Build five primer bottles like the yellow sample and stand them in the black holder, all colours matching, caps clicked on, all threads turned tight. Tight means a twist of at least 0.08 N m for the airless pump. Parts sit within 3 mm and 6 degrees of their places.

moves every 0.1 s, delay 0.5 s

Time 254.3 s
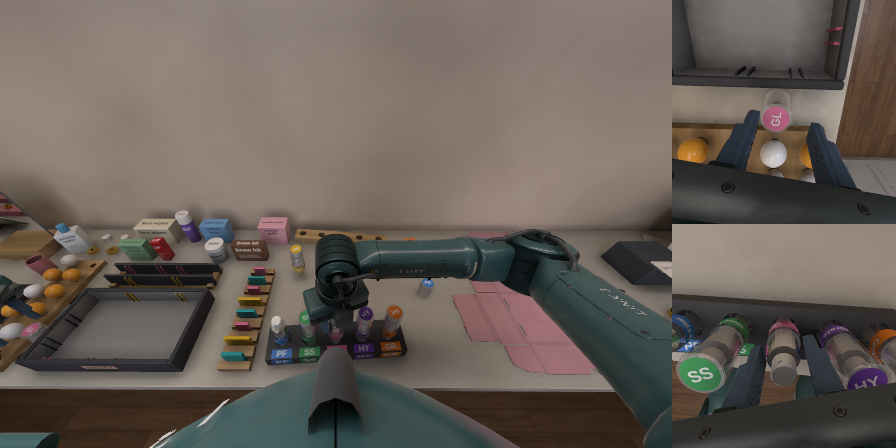C541 R498619306501600501585499552038e573565306 L327622309500600500479500402048e363540248 E500541

R500500500500443499500
R500500500500444500500
R500500500500444500500
R500500500500444499500
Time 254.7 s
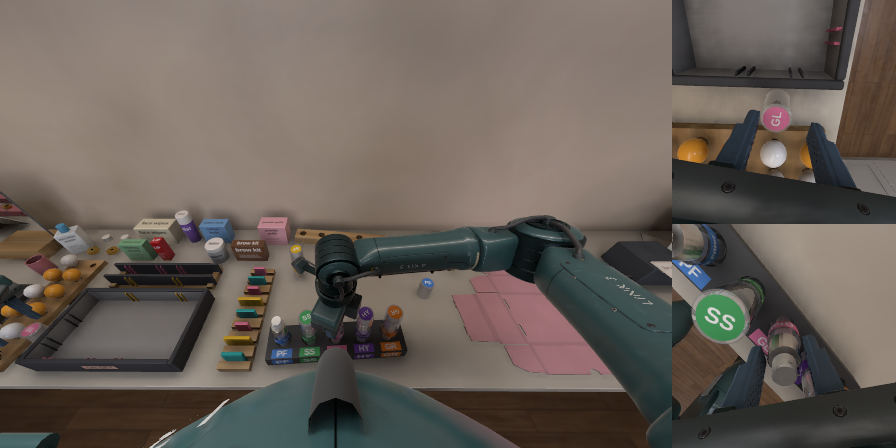C541 R498620306500600500522500598038e573560308 L327622309500600500479500402048e363540248 E500541

R500500500500444499500
R500500500500444500500
R500500500499444500500
R500500500500444499500
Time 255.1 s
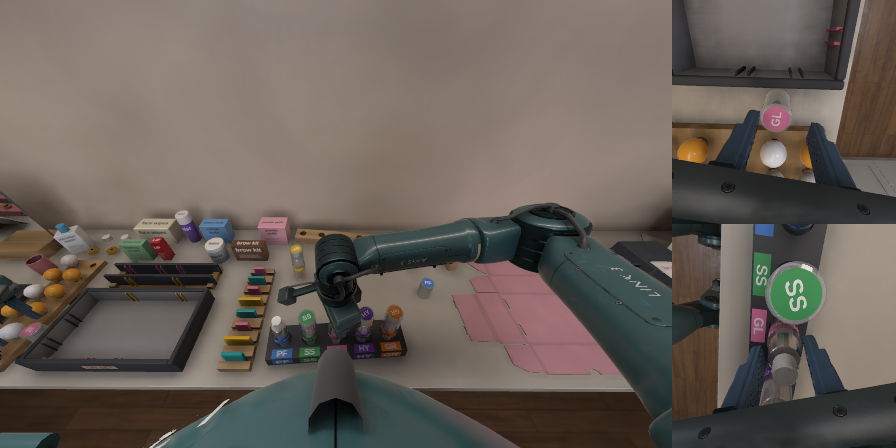C541 R498620306500600500444500583038e573555309 L327622309500600500479500402048e363540248 E500541

R499500500500443499500
R500500499500444499500
R500500500500444500500
R500500500500447499500
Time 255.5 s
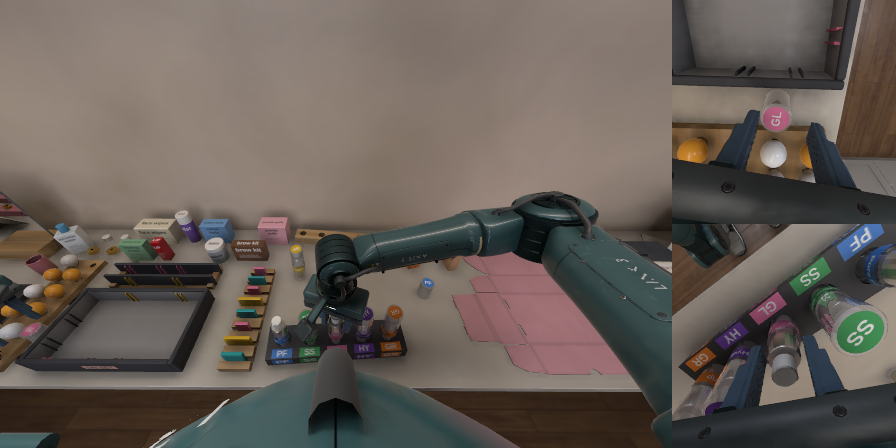C541 R498620306500600500401500517038e572551310 L327622309500600500479500402048e363540248 E500541

R500500501500466499500
R500500500
hold
R500500500500500500484
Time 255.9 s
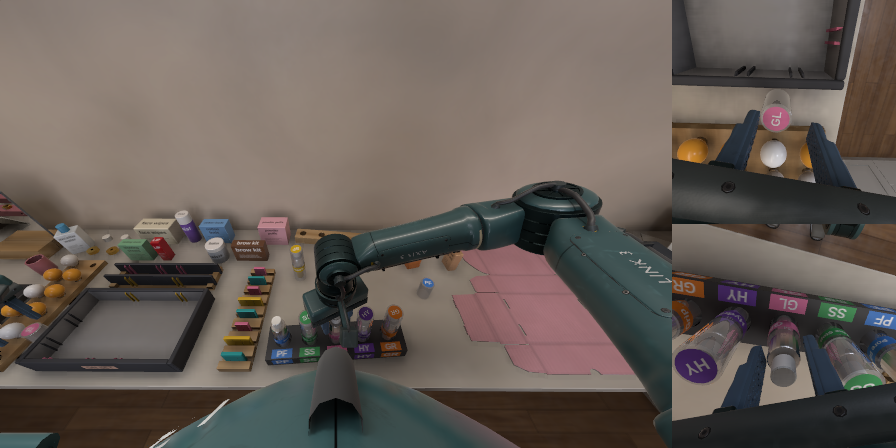C541 R498620306500600500420500440038e571548311 L327622309500600500479500402048e363540248 E500541

R500500500
hold
hold
hold
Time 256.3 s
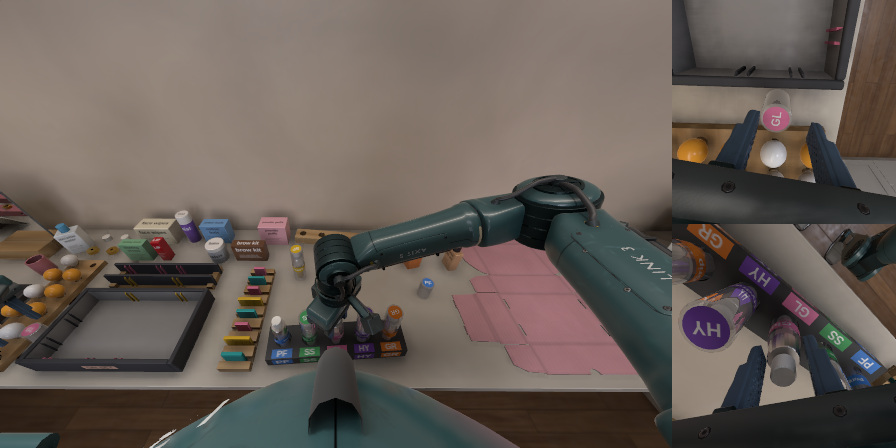C541 R498620306501600501442501419038e571546311 L327622309500600500479500402048e363540248 E500541

R500500500500500500492
hold
hold
R500502500
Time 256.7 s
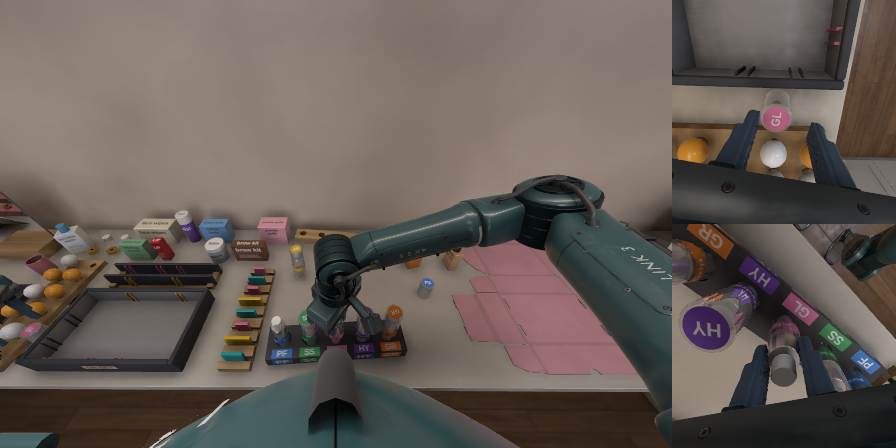C541 R498620306501600501442501419028e571546311 L327622309500600500479500402048e363540248 E500541

R500503500500504500500
R500503500500522500500
R500503500500543501500
R500503500500554501500
R500503500500556501500
R500503500500557501500
R500503500500557501500
R500503500500556501500
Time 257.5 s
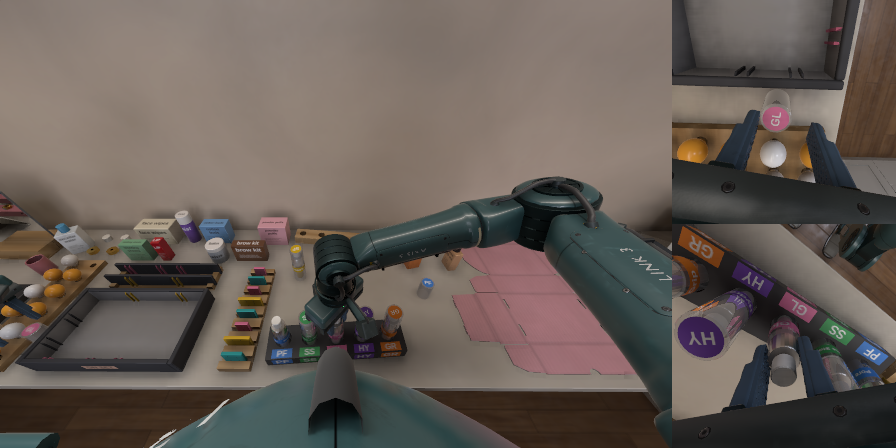C541 R498620306501600501420501440028e571548311 L327622309500600500479500402048e363540248 E500541

R500503501500556501500
R500503501500557501500
R500503501501557501500
R500503500501557500500e501509498
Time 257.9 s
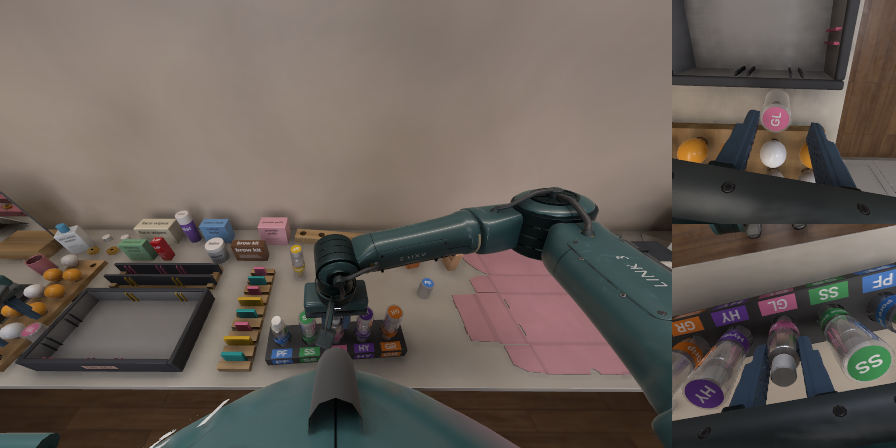C541 R498620306501600500401501516028e572552310 L327622309500600500479500402048e363540248 E500541

R500503500500557500500
R500503501500557501500
R500503501501556501500
R500503501501556500500
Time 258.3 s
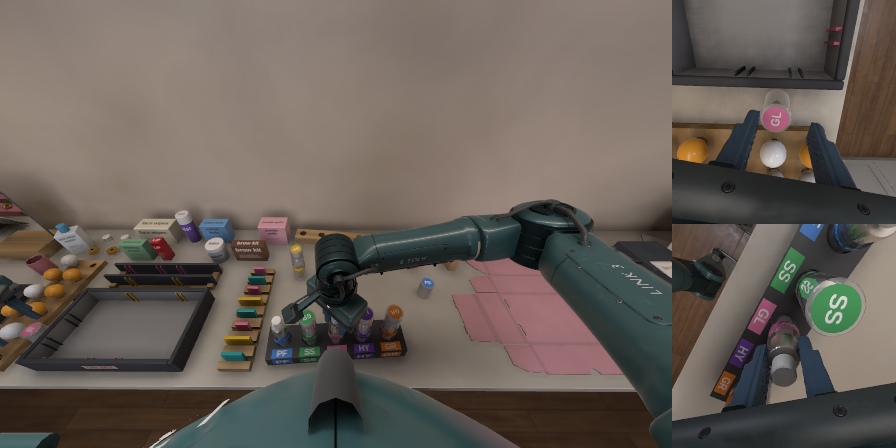C541 R498620306500600500442500581028e573556309 L327622309500600500479500402048e363540248 E500541

R500503501500557500500
R500503501500557501500
R501503500501556501500
R501503500501556500500
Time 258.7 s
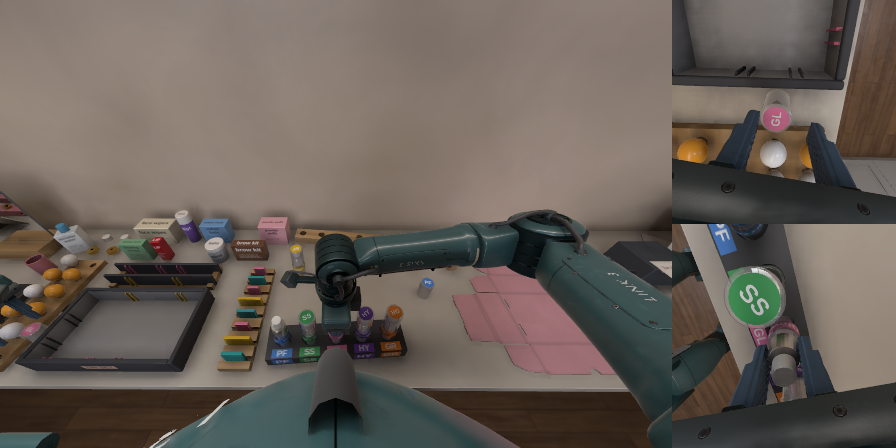C541 R498620306500600500519500598028e573560308 L327622309500600500479500402048e363540248 E500541

R500503501500557500500
R500503501500557500500
R500503501500557500500
R500503500501557501500
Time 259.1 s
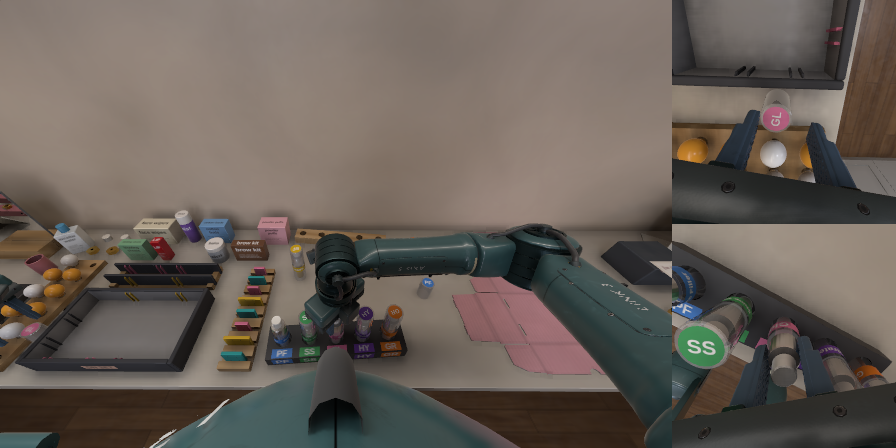C541 R498620306500600500584500554028e573566306 L327622309500600500479500402048e363540248 E500541

R500503500501556501500
R500503501500556501500
R500503501500553500510
R500503501500535500508
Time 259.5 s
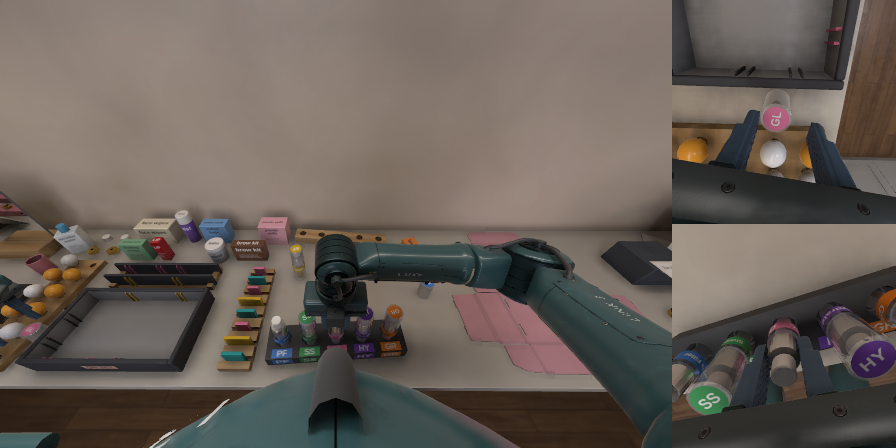C541 R498620306501600500599499487028e573570304 L327622309500600500479500402048e363540248 E500541

R500503501500514500500
hold
R500498500
R500488499
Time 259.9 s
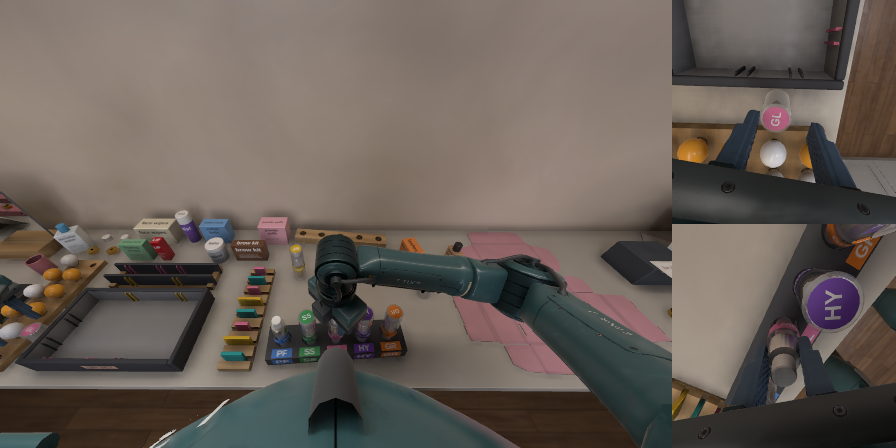C541 R498620306501600500553500415028e571579300 L327622309500600500479500402048e363540248 E500541

R500479500501496500500e501482510
R500483500501479500500e503474514
R500493500500461500500e504477511
R500499500499451499500
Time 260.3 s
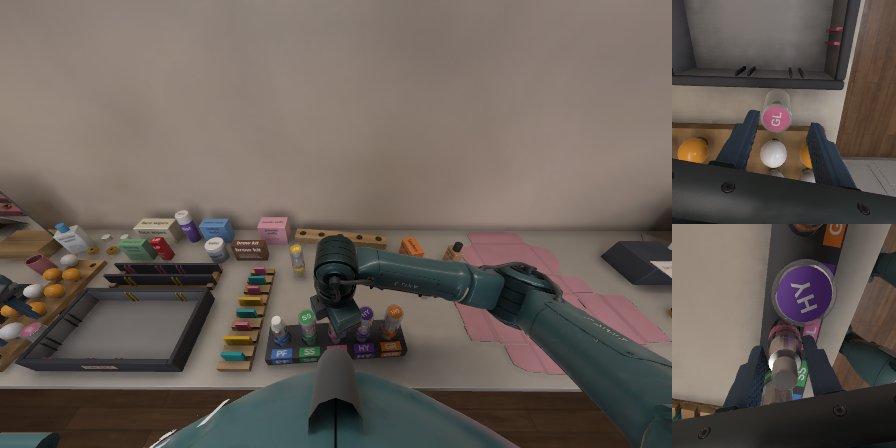C541 R498621306501600500542500409036e571580299 L327622309500600500479500402048e363540248 E500541

R500500500499449499489
R500501500500449499500
R500500500500449500500
R500500500500449500500
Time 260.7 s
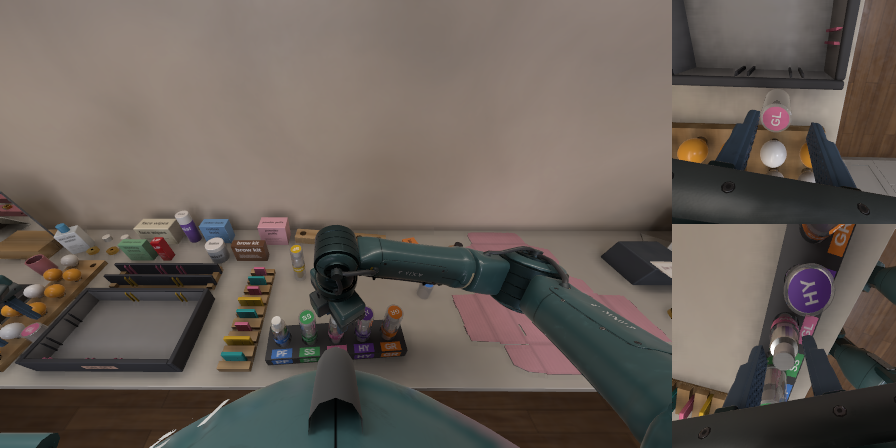C541 R498615306500600501565500424036e572572303 L327622308500600500479500402048e363540248 E500541

R500500500500449500500
R500500500500449499500
R500500500500448499500
R500500500500448500500
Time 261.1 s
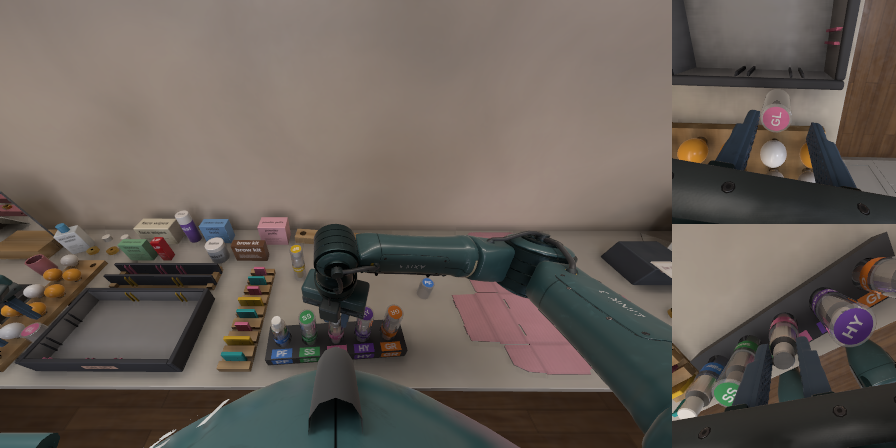C541 R498615306501600500599499488025e573566306 L327622308500600500479500402048e363540248 E500541

R500500500499449500500
R500500500500450499500
R500500500500449499500
R500500500500448500500
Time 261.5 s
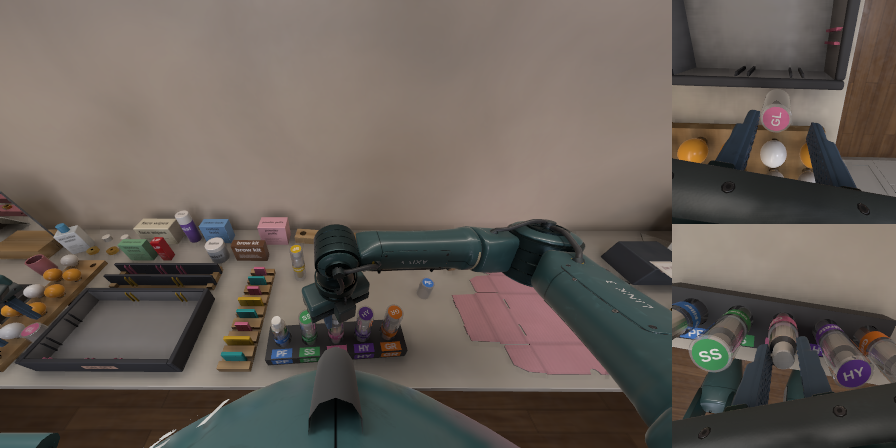C541 R498615306501600501581499559025e573561307 L327622308500600500479500402048e363540248 E500541

R500500500500448500500
R500500500500449499500
R500500500500452499500
R500500500500469500500
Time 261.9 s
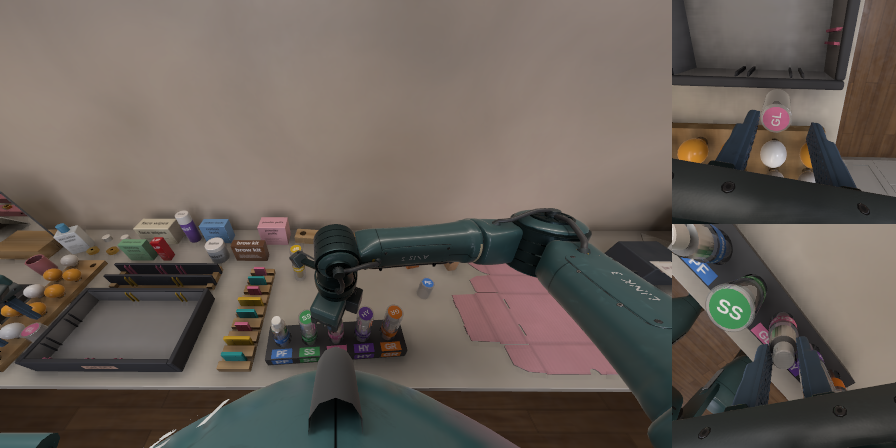C541 R498615306501600501521499598025e573557308 L327622309500600500479500402048e363540248 E500541

R500500500500488500500
hold
R500500500500500500488
hold
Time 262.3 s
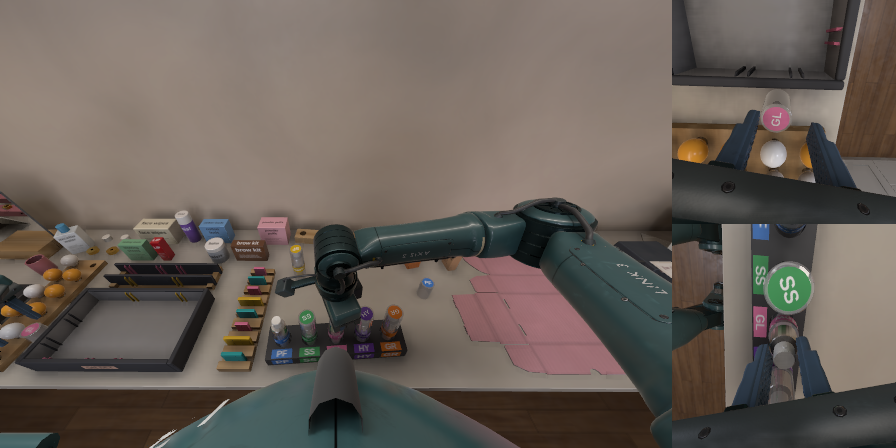C541 R498615306501600501451500587025e573554309 L327622309500600500479500402048e363540248 E500541

hold
hold
hold
R500500500500500500494
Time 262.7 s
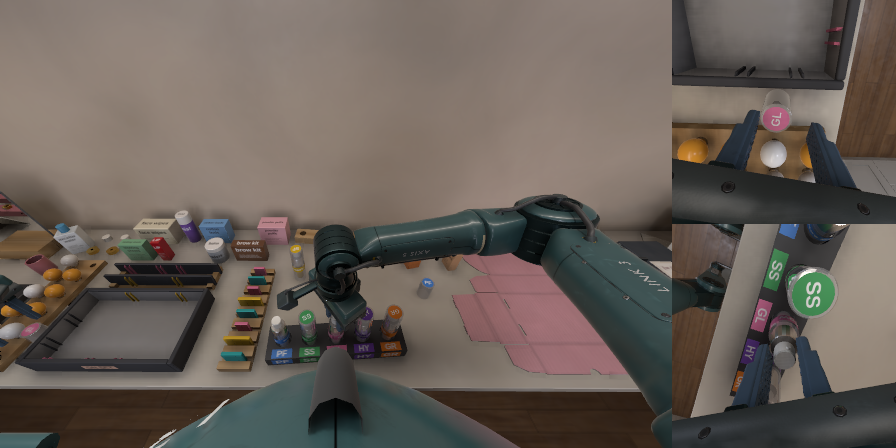C541 R498615306500600501441500581025e573553309 L327622309500600500479500402048e363540248 E500541

hold
hold
R500508500
R500514500500504500500
R500515500499521500500
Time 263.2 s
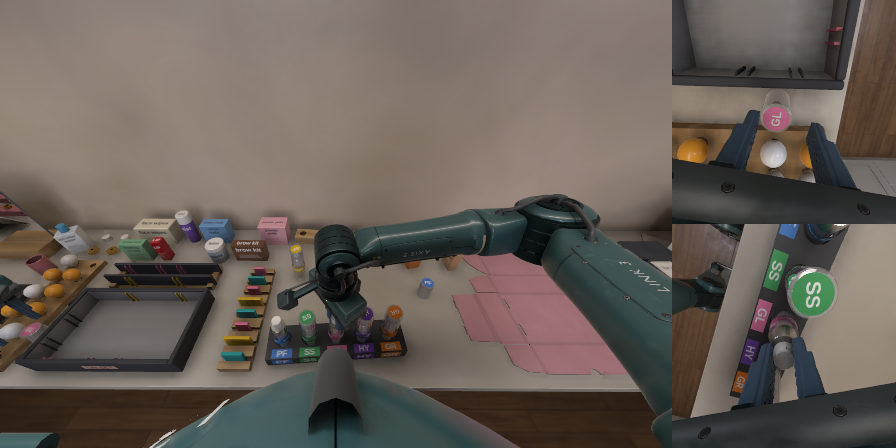C541 R498615306500600501441500581018e573553309 L327622309500600500479500402048e363540248 E500541

R501515500499540500500
R501514500500550500500
R501514500500552501500
R501514500500552501500
R501514501500552501500
R501514500500552500500
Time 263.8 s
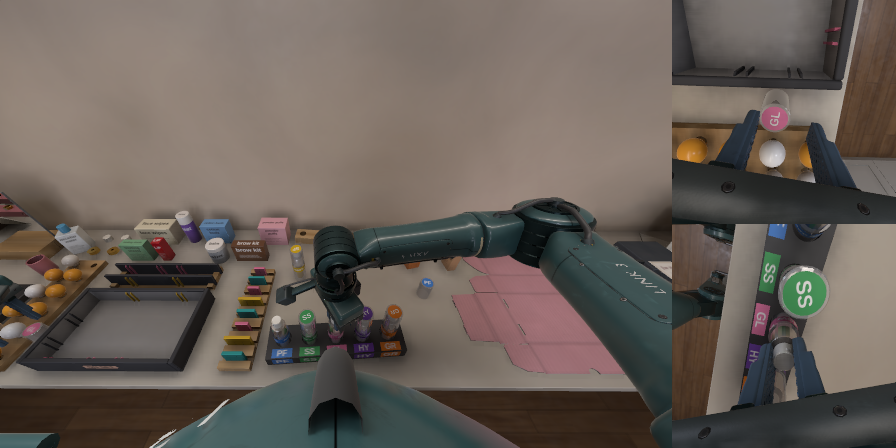C541 R498616306500600500458500591018e572554310 L327623309500600500479500402048e363540249 E500541

R501514500500552500500
R501514500500552500500
R501514501500552501500
R501514501499553501500
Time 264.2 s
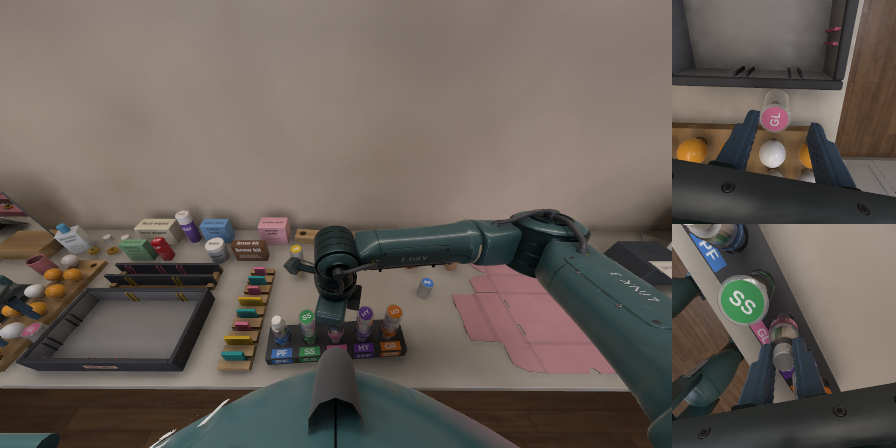C541 R498616306500600501529499596018e573559309 L327622309500600500479500402048e363540249 E500541

R501513500499553501500
R501513500500552500500
R500513500500551500500
R500513500500552501500
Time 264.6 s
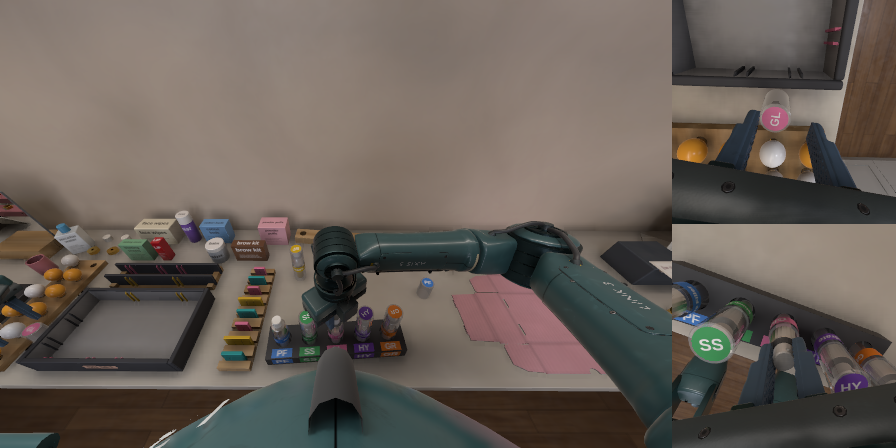C541 R498616306501600501590499543018e573565307 L327622309500600500479500402048e363540248 E500541

R501513500500552501500
R501513501500553501500
R500513501500550501500
R500513501500533501500
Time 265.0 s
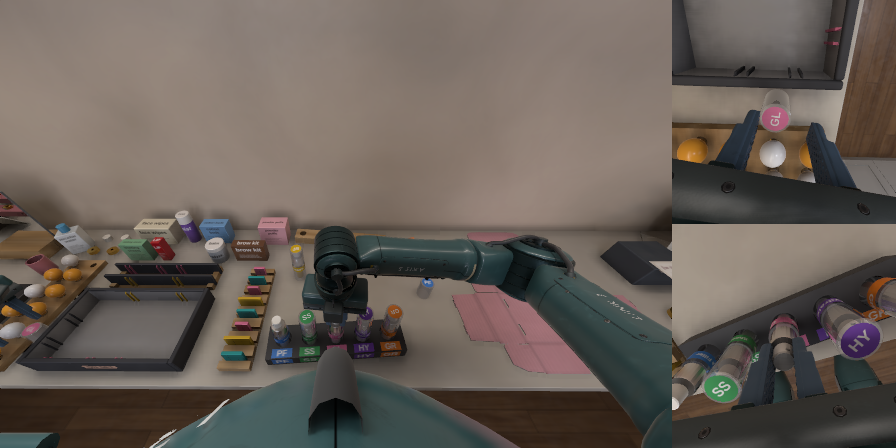C541 R498616306501600501595499470018e572571304 L327622309500600500479500402048e363540248 E500541

R500513501500514501500
hold
hold
R500507501 L498517505
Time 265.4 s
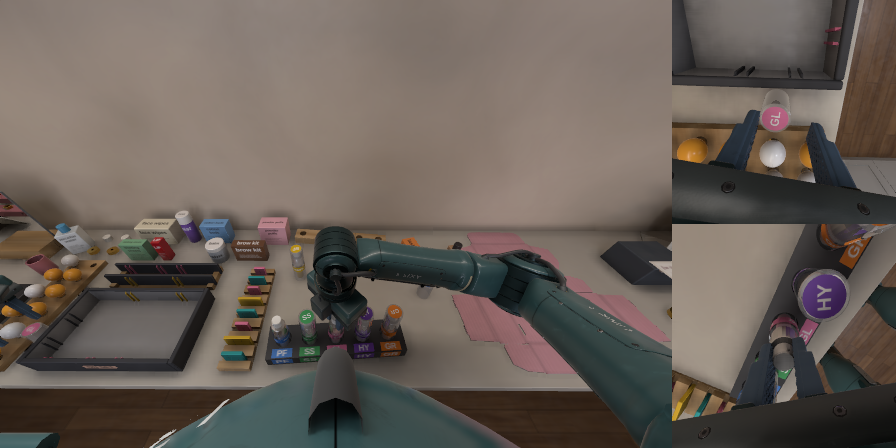C541 R498616306501600501553500415018e571577302 L327622309500600500479500402048e363540248 E500541

R500501501 L496531509e506509527
R500500501e502497501 L497533508e506513525
L499526503e504512515
R500500500 L499514500
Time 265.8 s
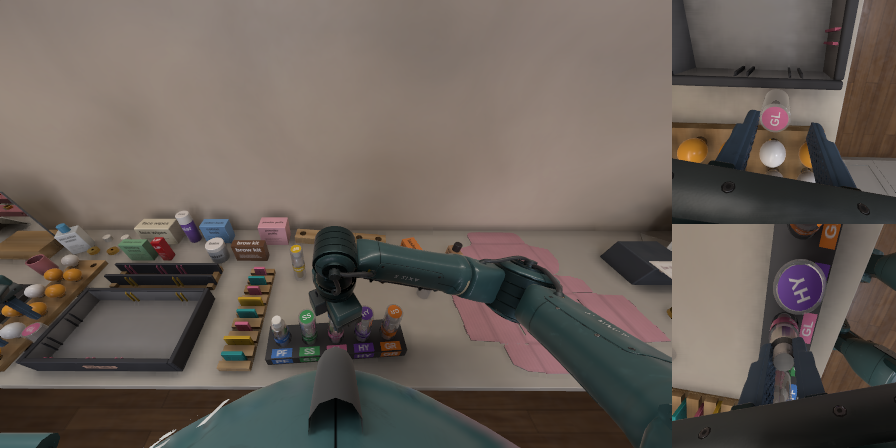C541 R498616306501600501542500409018e570578301 L327622309500600500479500402048e363540248 E500541

hold
R500500501500500500500
R500500501500500500512 L501500500500500500482
hold
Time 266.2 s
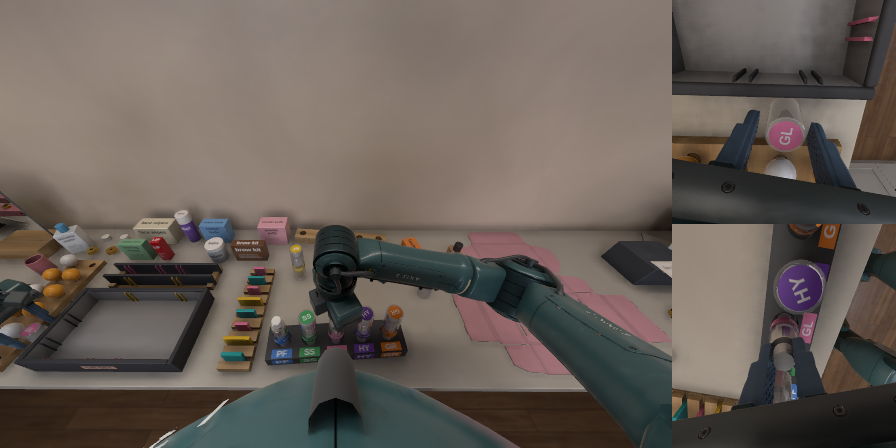C541 R498616306501600500542500409018e571577301 L327635311500600500479500402048e365544257 E500541

R500500500
hold
R500498500 L500498500
R500485500e501484508 L500484500
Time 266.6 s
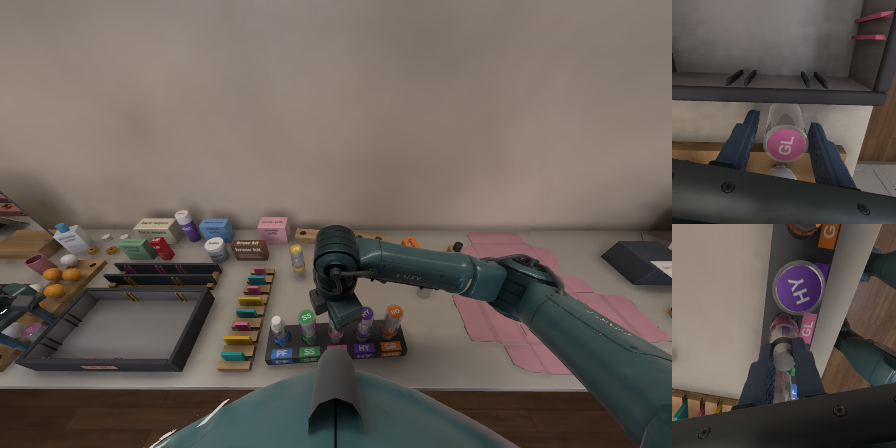C541 R498615306501600500542500409019e571577301 L326636311500600500479500402045e365544257 E500541

R501472500500498500500e503466516 L500468500
R507472503500491500500e509462515 L500454500
R515481507500484500500e517467508 L501447499
R527488514500480500500e530471501 L505445500499501499500
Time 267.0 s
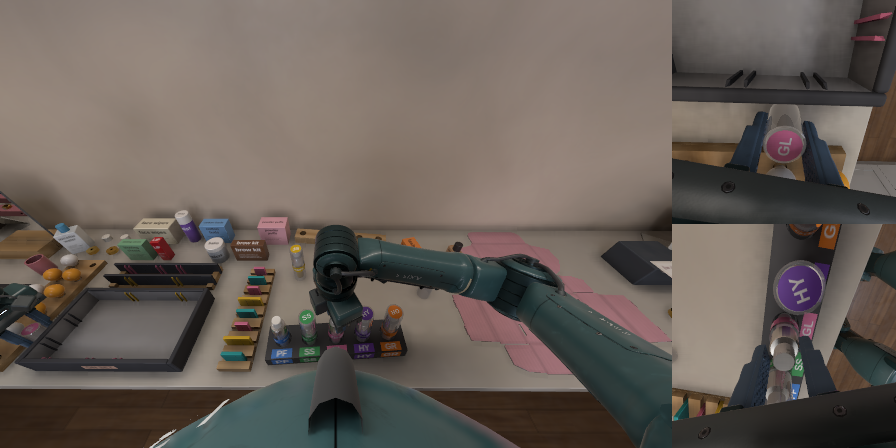C541 R498615306501600500542500409030e571577301 L327635311500600500479500402033e365544257 E500541

R538492520500480500518e539478493 L511447500499502499500
R546495524499482500500 L526458500499503500500
R550497526500484500500 L541470500500503500500
R551499526500483500500 L552483499
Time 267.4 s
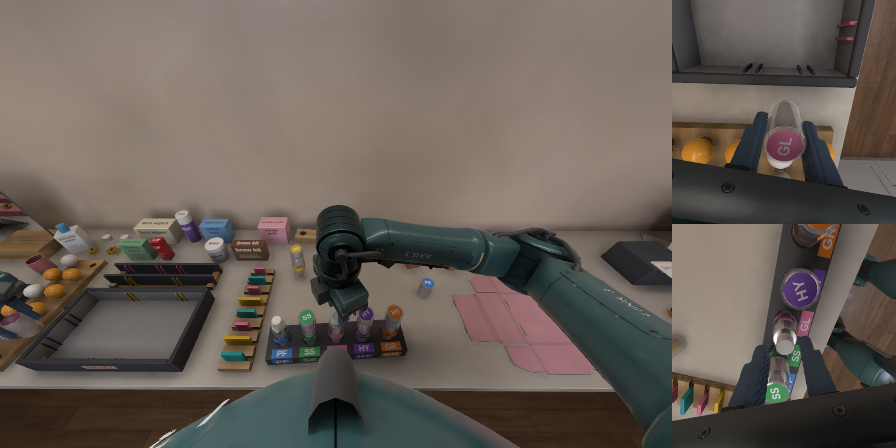C541 R501605307500600501552500415030e575563306 L327618311500600501479500402033e363540249 E500541

R549500525500481500500 L556492499500502499500
R548500526500481499500 L557498500499502499500
R549501526500481499500 L558500500499502499500
R549504526500480499500 L559501500500502499500
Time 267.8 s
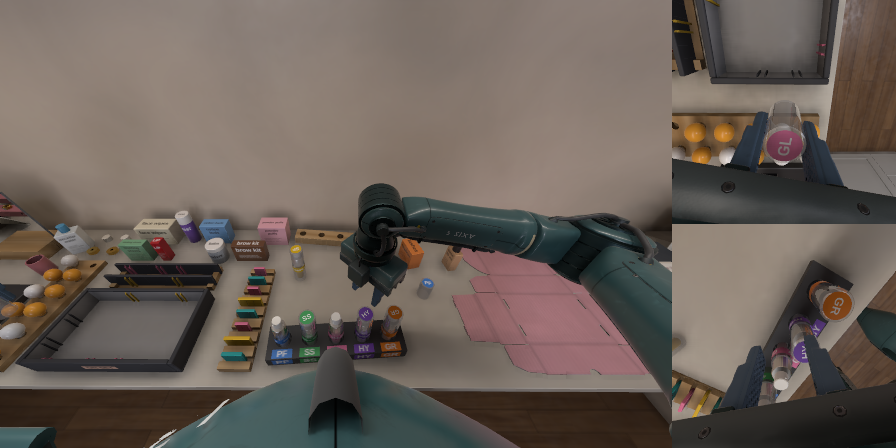C541 R519603317500600500573500432048e592556301 L336600311500600500475500403033e362540240 E500541

R547508524500480500500 L559501499500503499500
R539514520500480500500 L558501499
R531519516501480500500 L558501500500502499500
R520524511501480499500 L557501500500503499500
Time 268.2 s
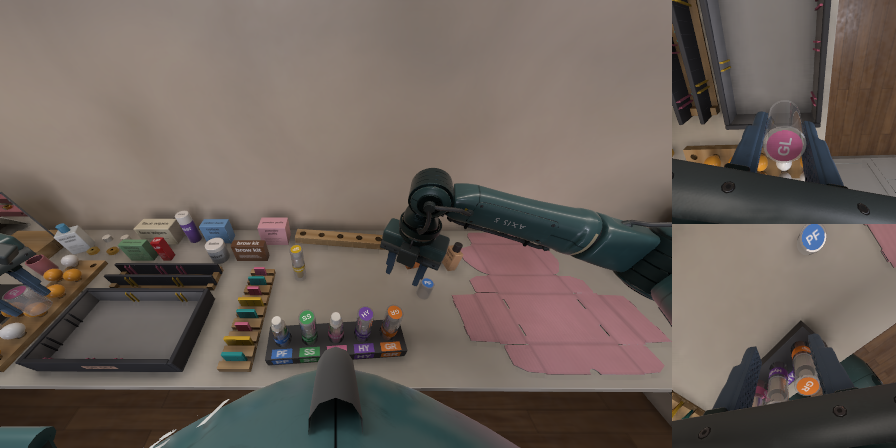C541 R540603327500600500588500453048e606553292 L360597310500600500473500404033e362541234 E500541

R512528507500480499500 L558501500
R505532503500484500500 L558500500500502500500
R501533501500489500500 L558500500500502500500
R500522500e498508500 L558500499500503499500e506490538
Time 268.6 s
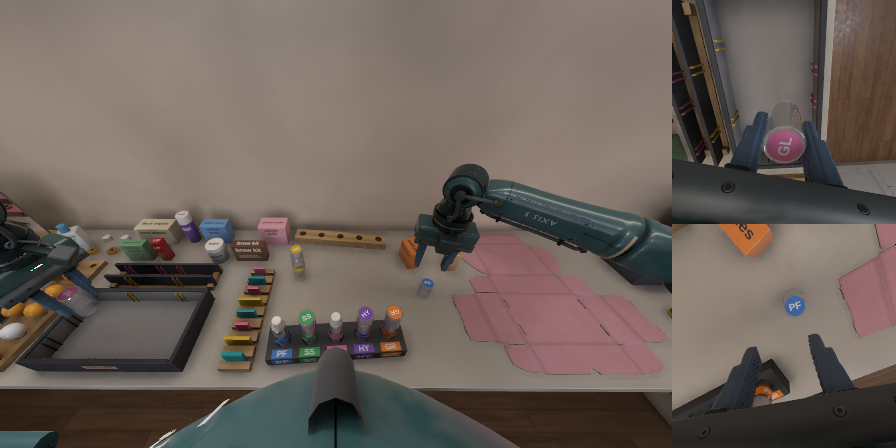C541 R556607335500600499597500477048e612553286 L381597309500600500470500405033e362541235 E500541

Re500501500 L557500500500503499500
L557499500
L558500499500502500500
L558500500500502499500
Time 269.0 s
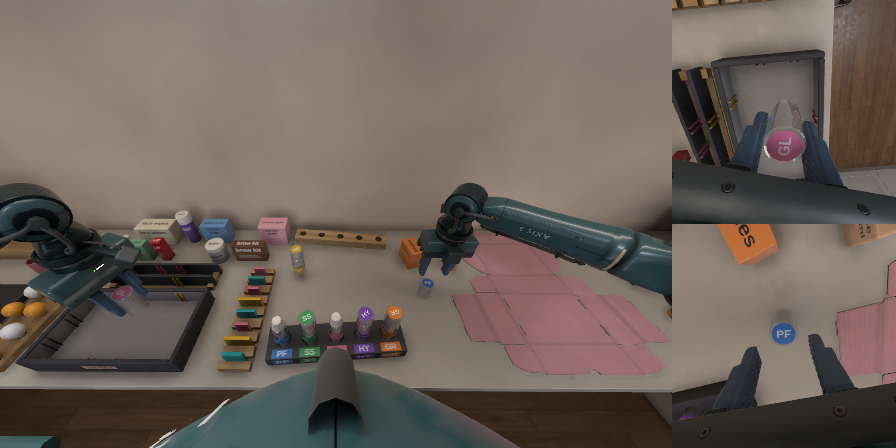C541 R560619337500600499600500502048e613556284 L405597308499600500467500406033e363539244 E500541

L558500500500502499500
L558500500500502499500e537491553
L558500500500503499500e542489550
L558500500
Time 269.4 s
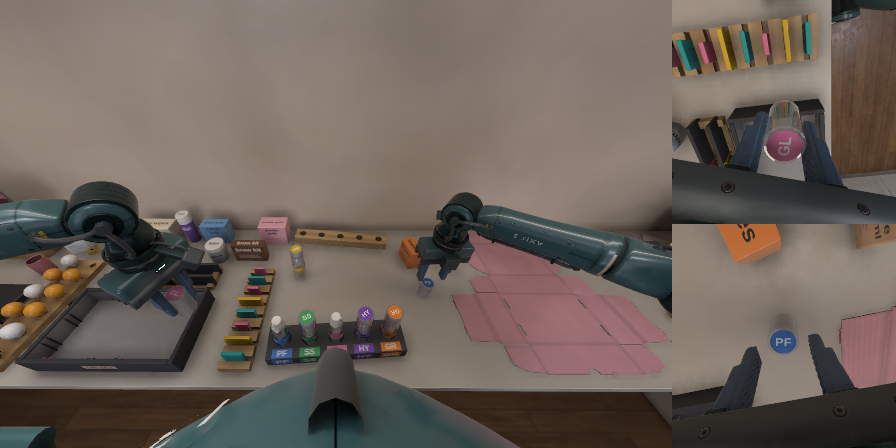C541 R560623337500600500600500505048e612557284 L432597307499600500463500407033e369533268 E500541

L557500499501502500500
L557500499501502500500
L558500499500502499500
L558501499500502499500
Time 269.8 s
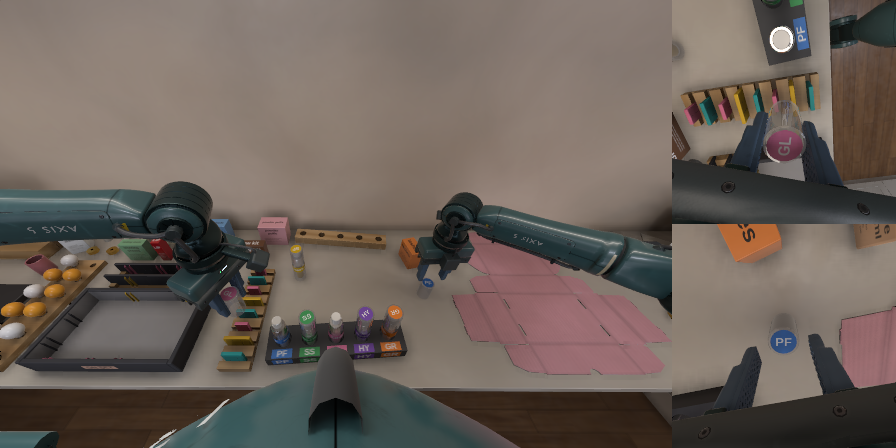C541 R560623337500600500600500504048e612557284 L453597306500600500460500408033e379530284 E500541

L554503500500502499500e554501521
L540510500500502500500e541504514
L523516500500502500500e525506507
R499501499 L509513500e510507503
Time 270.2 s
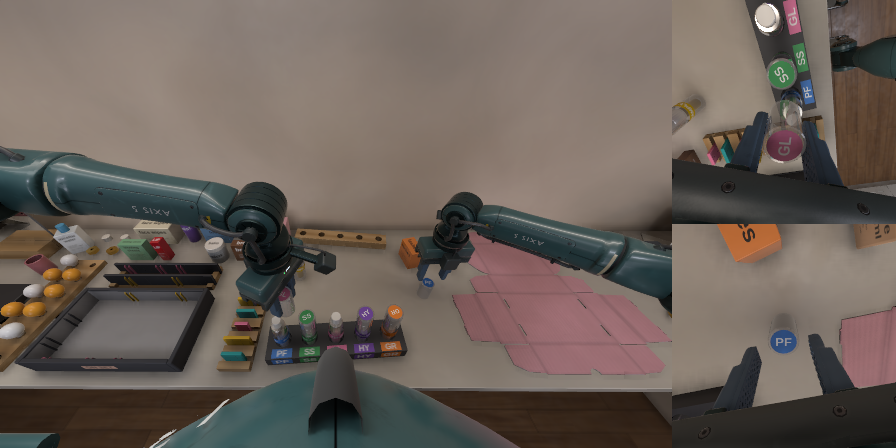C541 R560622337500600500600500504048e612557284 L477597305499600500458500409033e401527302 E500541

hold
L500500500501500499500
hold
hold
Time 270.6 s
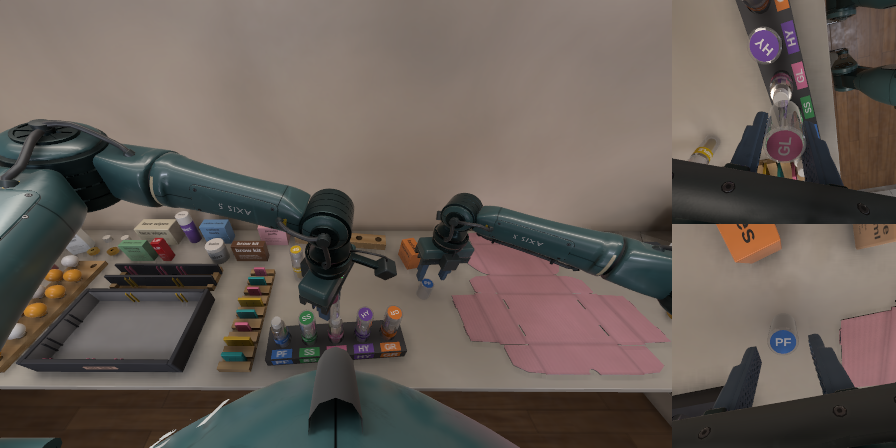C541 R560623337500600500600500505048e612557284 L498601305499600499455499411033e424529312 E500541

L500506502500500501500
L500512503500500502500
L501516502
L500517500
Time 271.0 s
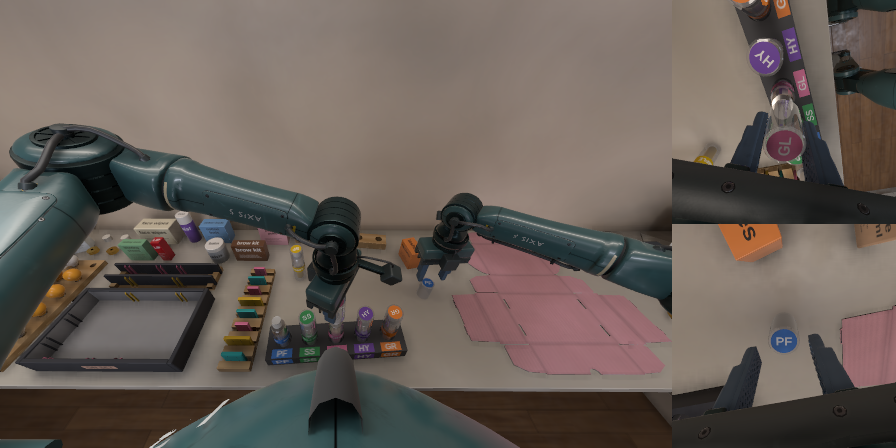C541 R560623337500600500600500504048e612557284 L498602305500600500455500411033e425530312 E500541

L500518500
L500518500
L500517500
L499520501
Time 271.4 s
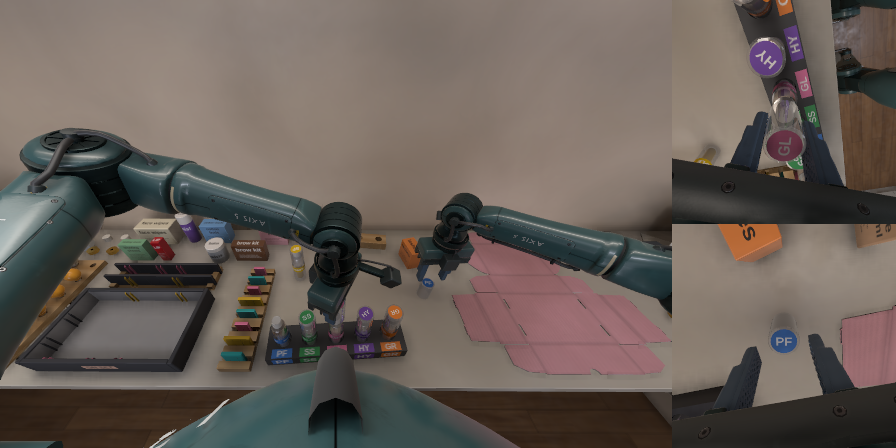C541 R560623337500600500600500504048e612557284 L498605305499600500455499411033e426532313 E500541

L500510501
hold
hold
hold
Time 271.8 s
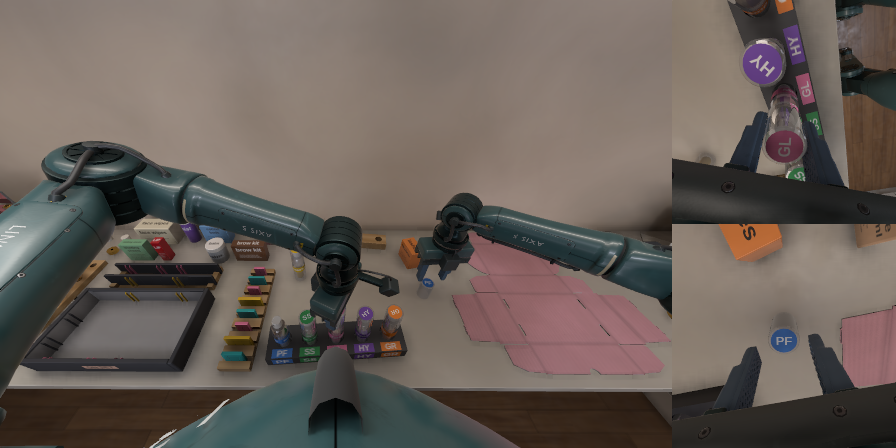C541 R560623337500600500600500504048e612557284 L499612305498600500455499411034e427535313 E500541

hold
hold
L500499499
hold
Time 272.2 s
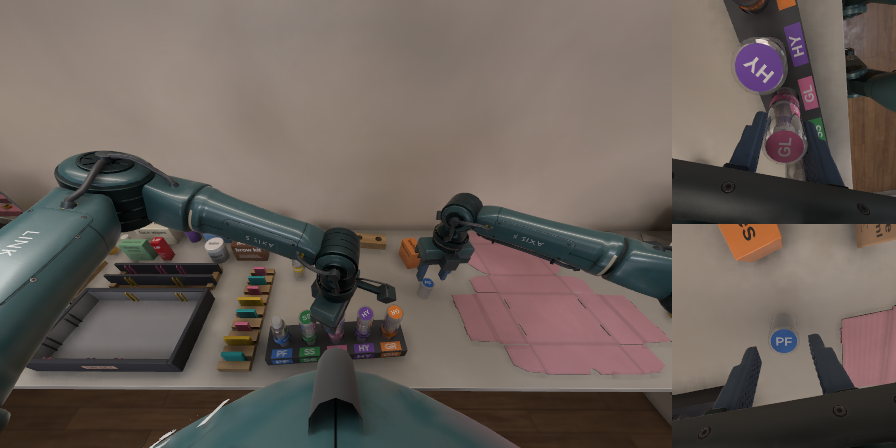C541 R560623337500600500600500504048e612557284 L499616305499600500455499411034e428538313 E500541

hold
hold
L499503500500500500490
L499506500
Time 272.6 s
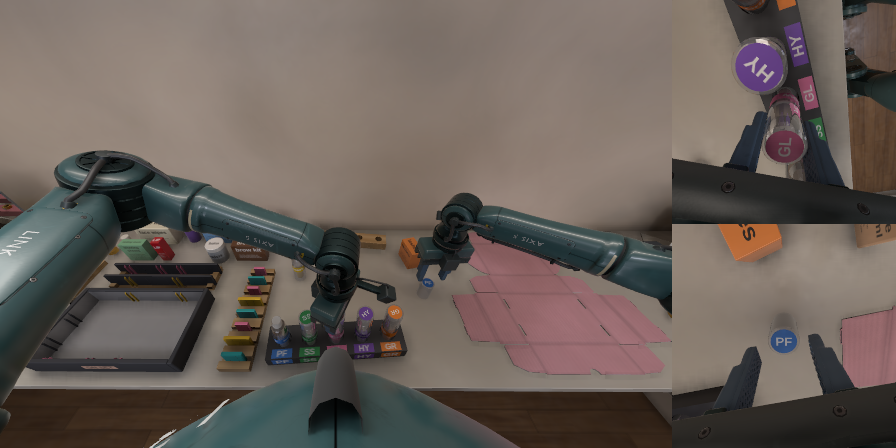C541 R560623337500600500600500504048e612557284 L499616305499600500455499411034e428538313 E500541

L500508500
L499509500
L499511500
L497512501
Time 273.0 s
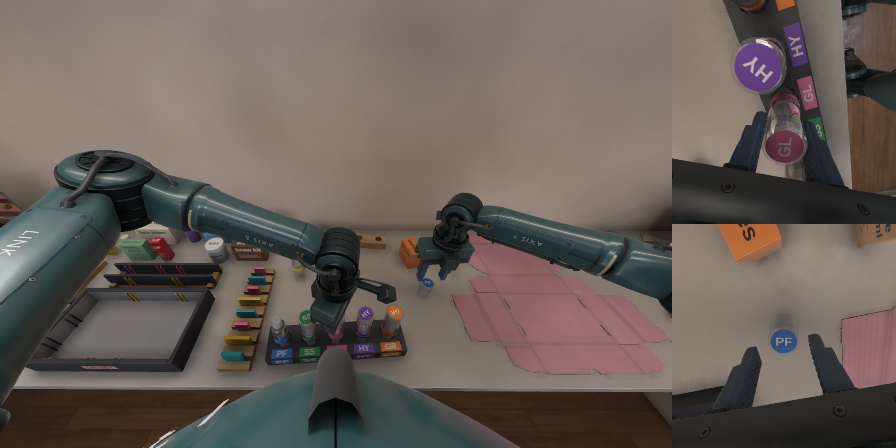C541 R560623337500600500600500504048e612557284 L498616305499600500455499411034e428538313 E500541

hold
L497511501
L497505501
L498498501
